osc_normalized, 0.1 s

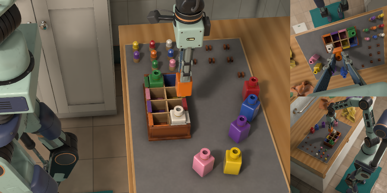R 494 -52 199, 1 0 -100, 0 100 0, 23. Base. Camera 333 -857 1037, 5 65 -76, 100 -8 0

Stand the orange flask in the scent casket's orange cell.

[-0.097, -0.071, 0.010, 0.000, 0.000, 0.000, 0.81, 0.000, 0.000, 0.000]
